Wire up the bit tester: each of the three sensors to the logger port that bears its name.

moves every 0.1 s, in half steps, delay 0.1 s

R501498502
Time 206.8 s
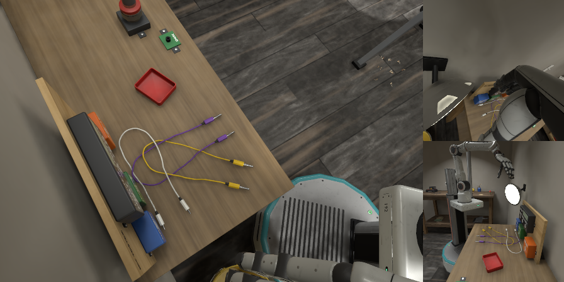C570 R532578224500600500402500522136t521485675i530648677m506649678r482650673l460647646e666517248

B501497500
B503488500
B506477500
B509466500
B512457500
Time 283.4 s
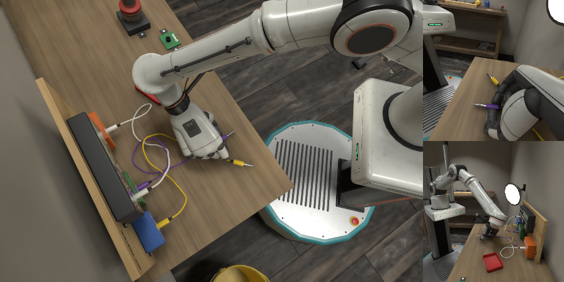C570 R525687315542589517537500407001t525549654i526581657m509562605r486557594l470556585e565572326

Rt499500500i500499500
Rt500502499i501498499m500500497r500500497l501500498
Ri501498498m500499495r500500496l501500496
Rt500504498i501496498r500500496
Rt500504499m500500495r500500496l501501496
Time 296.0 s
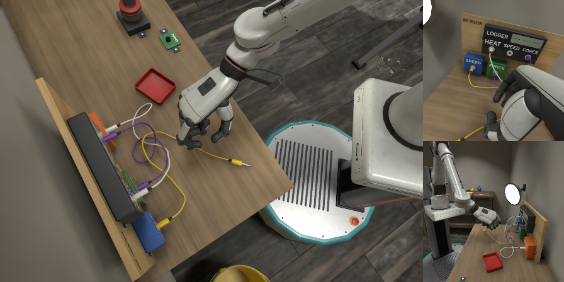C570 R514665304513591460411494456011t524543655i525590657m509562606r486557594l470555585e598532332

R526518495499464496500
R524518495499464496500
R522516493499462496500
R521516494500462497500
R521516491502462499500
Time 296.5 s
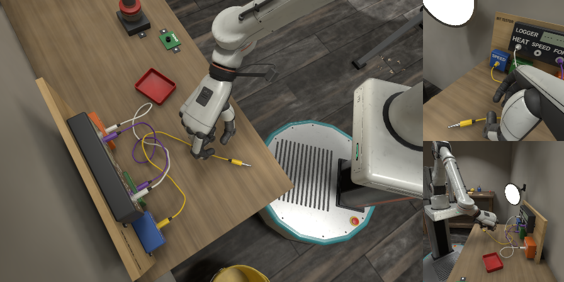C570 R521670303529590468432496427011t524543655i525590657m509562606r486557594l470555585e589540334

R520516493503464498500
R520518493502464496500
R518520491502470496500
R520524490501478494500
R515518494499488496500
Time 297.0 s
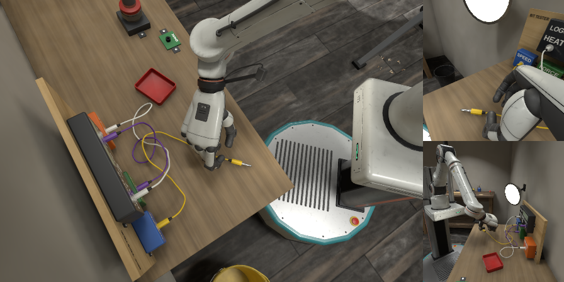C570 R526675302539590480455499411011t524543655i525590657m509562606r486557594l470555585e583545332

hold
hold
R503498500
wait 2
R514510495
R526522488
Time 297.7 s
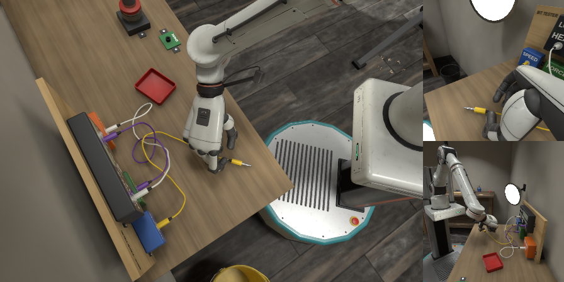C570 R528677301541589481458500409011t524543655i525590657m509562606r486557594l470555585e581548332

R532530486
R529532488
R520528493
R509522496
R506512498
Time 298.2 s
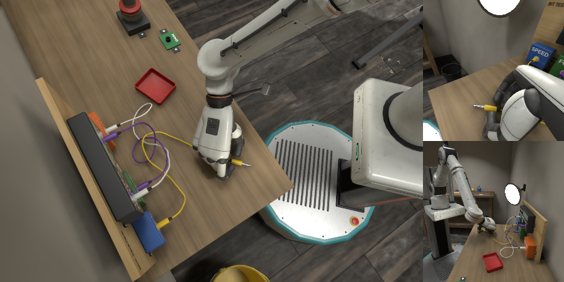C570 R534685298541589481458500409011t524543655i525590657m509562606r486557594l470555585e580549331

hold
hold
Rt500505500i501495500
hold
hold
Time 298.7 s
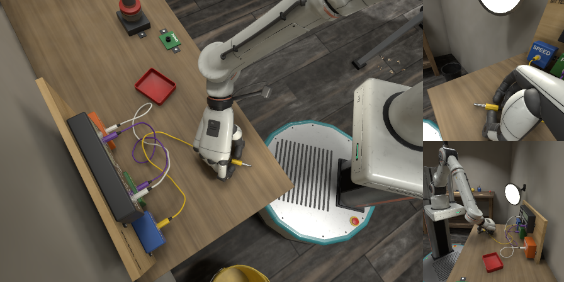C570 R534687298541589481458500409008t525546654i525587656m509562606r486557594l470555585e579549331

Rt499502500i500495500
Rt499502500
Ri500496500
Rt499503500i501495500
Rt499499500i500499500r500500499
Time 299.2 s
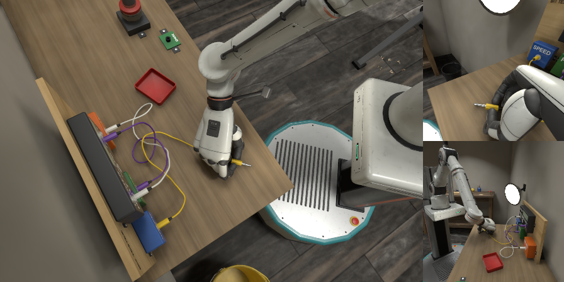C570 R534687298541589481458500409001t525549654i526581657m509562606r486557594l470555585e579549331

Rt499501499i500499499m500500498r500500498l501500498
Rt499502498i500498498m500499495r500500496l501500496
Rt500504499i501497499r500500496
Rm500500495r500500496l501501496
Rm500500495r500500496l501501496
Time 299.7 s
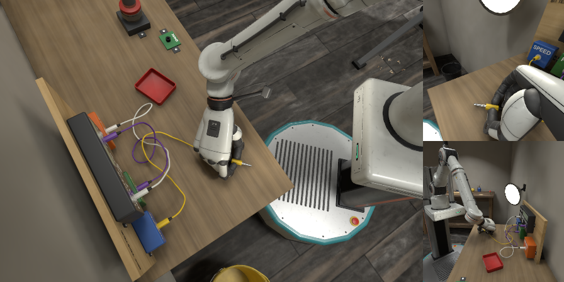C570 R534687298541589481458500409000t525550654i526580656m509561600r486557590l470556581e579549331

Ri500497499r500500496
Rm500500496r500501496l500501497
R501492502t500507498i501493497m500501497
R501478502t501513495i502488494m500501497r500501498l500501498
R501462502501500502500t501514494i502487493m500501497r499501497l500501497
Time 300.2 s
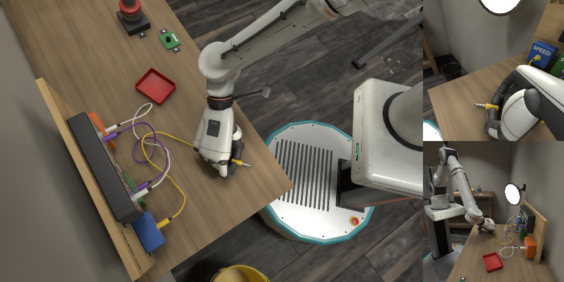C570 R534686298541589481458500409000t525551654i526580656m509562594r486557585l470557576e579549331

R504454502502500503500t500509496i501492496m500501496r499501497
R504448505504506505500t500507497i501494497r500501497l500501497
R502446509506518505500t501509496i502492496m500501497r500502498
R496448511508526504500t500507497i501493497r500502498
R494456509511530502500t501509496i502492496
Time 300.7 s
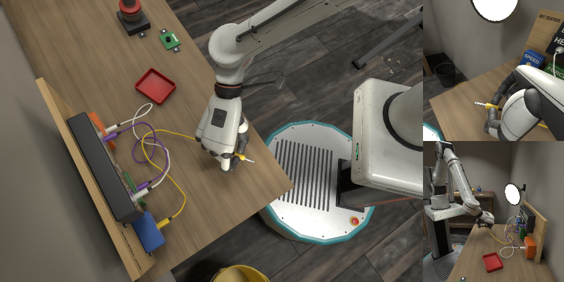C570 R534673299536591481450502413000t525551654i526579656m509563589r486559580l469559572e589539330

R493462508511534502500t501510495i502490495r499502499
R490464507511536502500t501512494i502489494
R488468507511536502500t501514493i502487493
R488470504510534503500t501515492i502486492
R486472505507536502500
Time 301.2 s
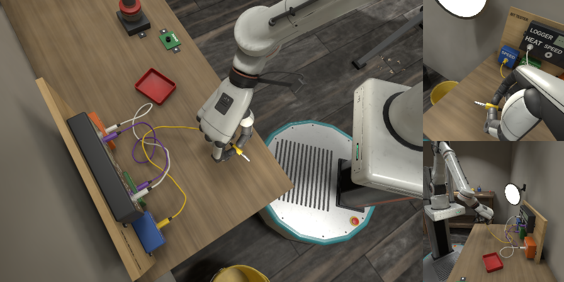C570 R530663301527594479423509437000t525551654i526579656m509564589r485561580l469559572e606527327

R485472506507536502500t502517492i503485492
R485474506507536502500
R484474505505536504500
R482476503502536503500
R481478504502536503500
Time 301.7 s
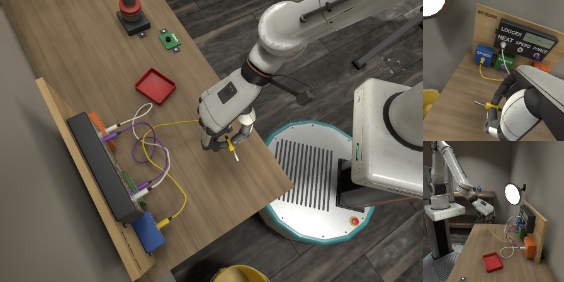C570 R524656302518595475406509469000t526552654i526579656m509564589r485561580l469559572e617521323

R480480503502536503500
R478480501501536504500
R477480503499536506500
R477482503499536506500
R476482501498536507500
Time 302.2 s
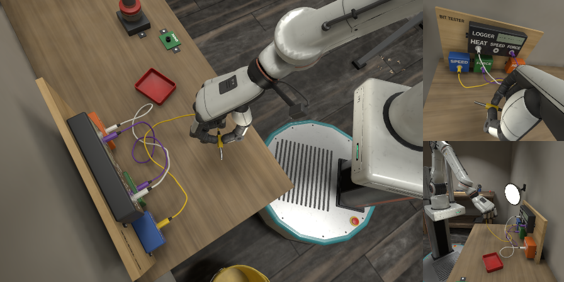C570 R517651303504595471400506504000t526552654i526579656m509564589r485561580l469559572e623519321

R474484499498536507500
R473484501498536507500
R472484499496534508500
R468486497494536509500
R465490497497534510500
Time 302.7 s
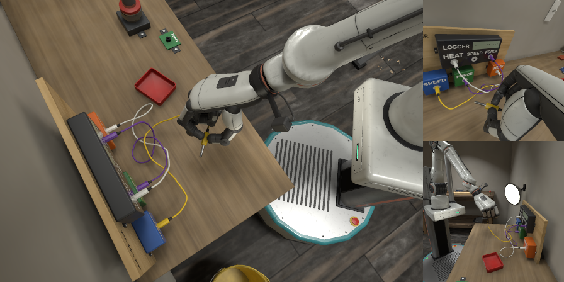C570 R509648302489594468406501534000t526552654i526579656m509564589r485561580l469559572e625519319

R461490495497534510500
R458490491498536507500
R454492489498538504500
R454496489497536500500
R456500488496534495500
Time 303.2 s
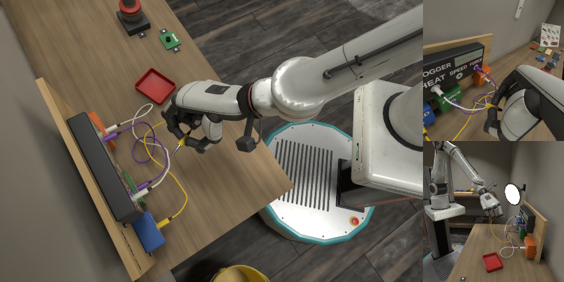C570 R495646300473592472425498566000t526552654i526579656m509564589r485561580l469559572e617521313

R456500488492534493500
R456504488490534493500
R453506488488532491500
R452510483490522493500
R451514479
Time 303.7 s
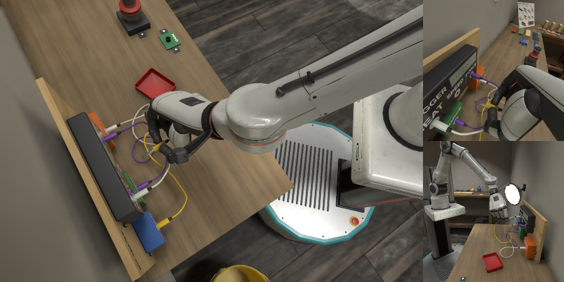C570 R483648296472592472447509584000t526552654i526579656m509564589r485561580l469559572e606526309

R465512484
R484504492500498503500
hold
Rt501513494i502489495r500500499l500501500
Rt501508496i501493498m500501499l500501499
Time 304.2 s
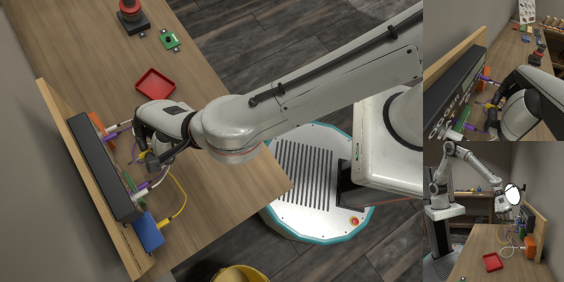C570 R477650293472592471448511585000t526552654i526579656m509564589r485561580l469559572e599531307

Ri501494497
R496498498500506503500l501500500
R490498493498512504500m500500501
R487498490500510503500
R486498491498506501500i501492496
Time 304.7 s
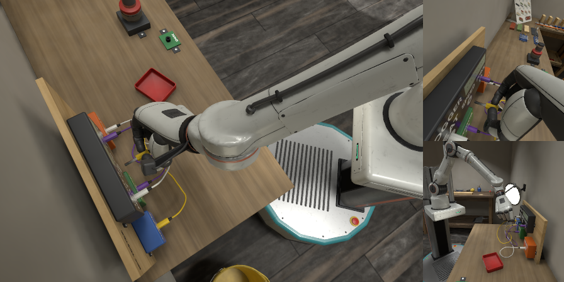C570 R474650291469591472453510588000t526552654i526580657m509565589r486561579l469560572e598532305

R486498491498502501500
R487498492
Ri501493497
R500498500
hold
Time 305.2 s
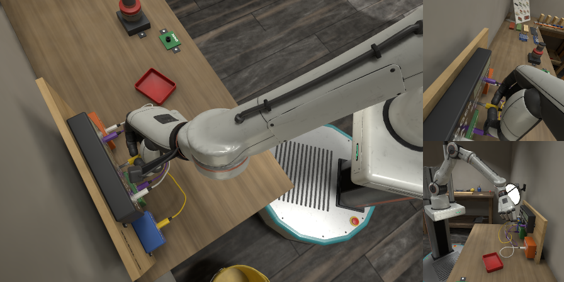C570 R471650290468591472454511588000t526552654i526580657m509565589r486561579l469560572e596534304

hold
hold
R500496500t501511495i502489495l501499501
R495496496t501512494i502488494
R488498494
R487498492500502500500t501513494
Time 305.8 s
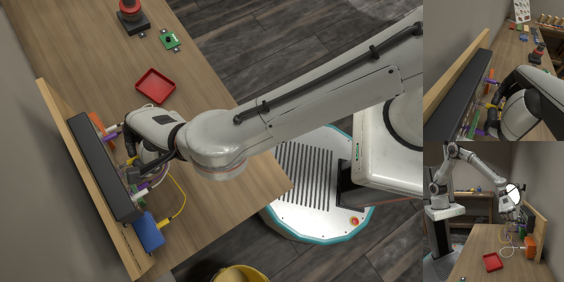C570 R470650289468591472454511588000t525552654i526579657m509565589r486561579l469559572e595535304

R490496493500504500500t502514493i503487493
R490496493500504500500t503517492i503485492
R491498494500504500500t503519490i503482490
R488496494500504500500t504522489i504480489
R488496494500504500500t505524487i502478486
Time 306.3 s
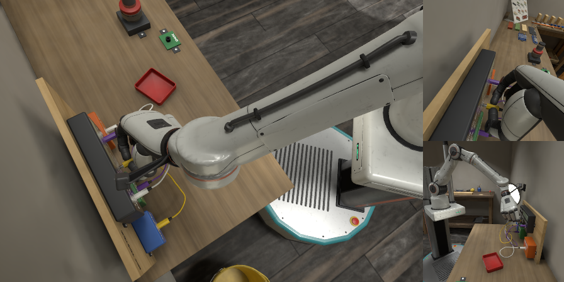C570 R468650287467591474457511590000t523552654i531579657m509565589r486561579l469559572e593537302

R487498492500504500500t508526485i501475483
R488500494498504501500
R488500494498504501500i505476484
R488498494500504500500
R485498494500504500500
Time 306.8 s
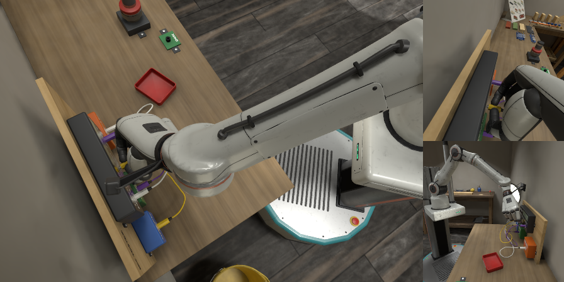C570 R465650286466591475460511591000t521552654i526579657m509565589r486561579l469559572e591539301

R485498494500504500500
R489498496501504502500t507525487i505475483
hold
hold
hold
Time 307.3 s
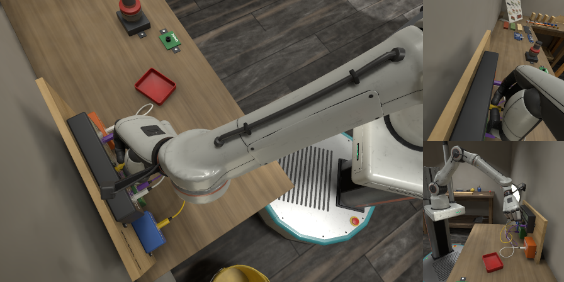C570 R465650285465591476462510592000t520553653i526579657m509565589r486561579l469559572e590540300

R497500502500494500500
R502500506500490500500
R505500506
R504500505499498498500
hold
